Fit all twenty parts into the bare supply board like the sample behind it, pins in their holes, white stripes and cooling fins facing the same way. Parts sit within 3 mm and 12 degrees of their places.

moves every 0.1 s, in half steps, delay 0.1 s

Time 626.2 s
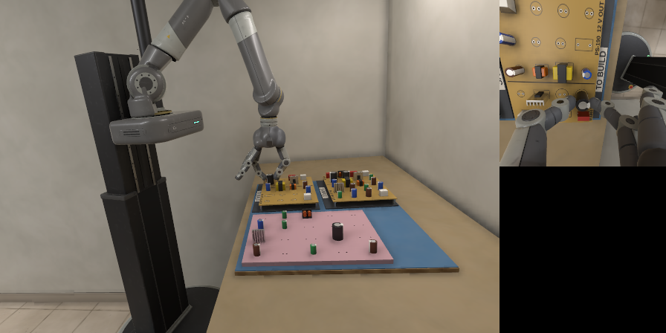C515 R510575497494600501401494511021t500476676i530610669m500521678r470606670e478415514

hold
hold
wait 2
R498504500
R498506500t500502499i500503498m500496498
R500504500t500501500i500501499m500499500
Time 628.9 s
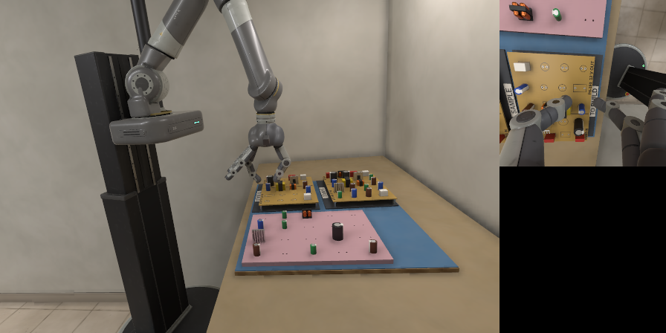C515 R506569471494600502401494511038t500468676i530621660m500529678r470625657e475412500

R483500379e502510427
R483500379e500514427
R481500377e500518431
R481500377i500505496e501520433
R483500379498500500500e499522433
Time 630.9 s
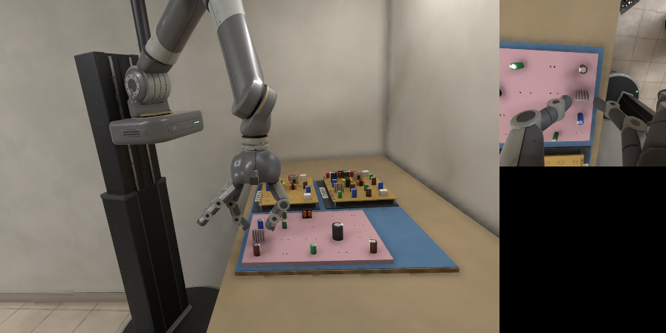C515 R496576406493600501401493511038t500468676i530625656m500529678r470625657e477426459

R500524500m500494500
R500514500t500506500
R500508500t500502499m500498499
R500504500t500504499i500496504m500494498r500498502
Ri500493506m500493498r500494505
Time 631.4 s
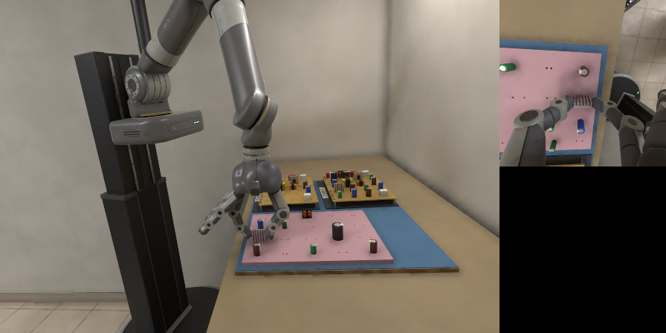C515 R496581406493600501401493511028t500473676i530625657m500524678r470624657e479430457

Ri500493506r500493506
Ri500493506r500493506
Ri500492506m500495499r500493506
Rt500504499i500494504r500495504
R500490500i500497502r500498501
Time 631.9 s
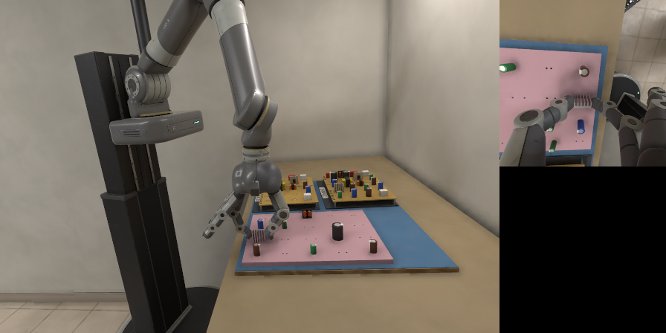C515 R496581406493600501401493511027t500474676i530612667m500523678r470614666e479430457

R500476500i500497502
R501460506i500495503r500500499
R503452518t500503499i500496502r500496503
R507464543i500497502r500493504e488466535
R512484569i500497501
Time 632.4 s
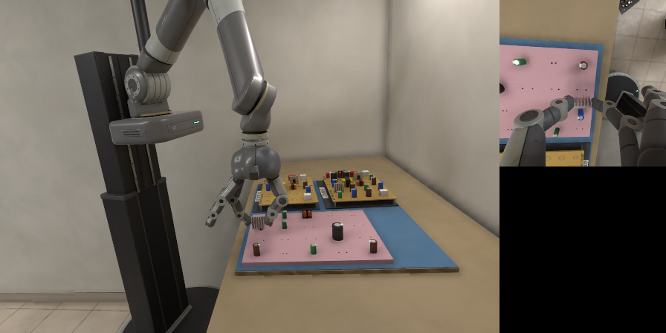C515 R497572409494600501401494511027t500474676i530608670m500523678r470612667e477424461

R514496595
R517498611r500498501
R520498616
R518500617
R518502617
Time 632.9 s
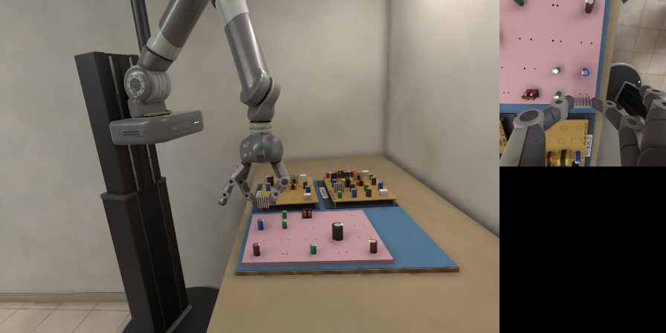C515 R502571437494600500401494511027t500474676i530605671m500523678r470605671e477417477

R518500617e500486561
R517500613
R516500603
R513500577
R509502551
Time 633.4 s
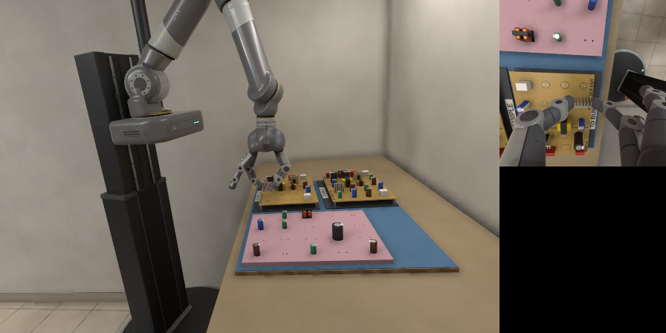C515 R506571467494600500401494511027t500474676i530605671m500523678r470605671e477414495

R502510524
R501518506
R502518500
R500514500
hold
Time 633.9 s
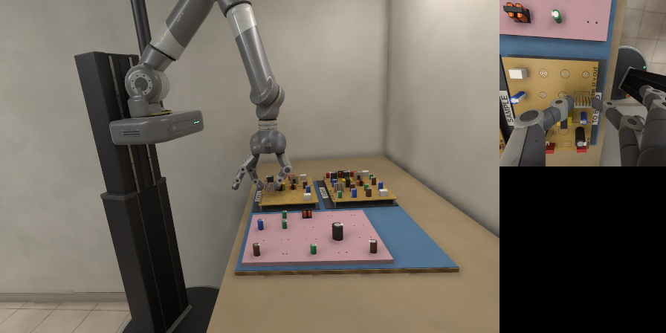C515 R507574472493600501401493511027t500474676i530605671m500523678r470605671e480415498

hold
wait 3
R500502500
R500506500
R500508500
R500508500
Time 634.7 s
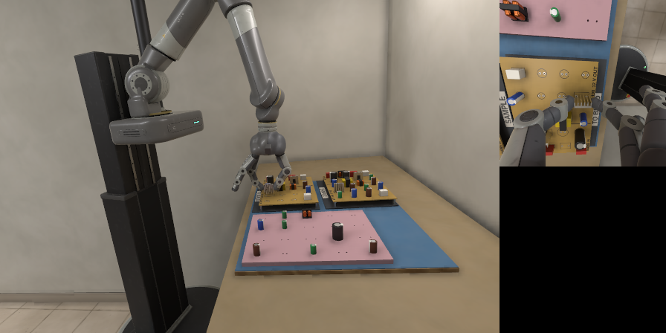C515 R507575472493600501401493511027t500474676i530605671m500523678r470605671e481416497

hold
hold
hold
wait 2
R500504500
R500506500m500496499
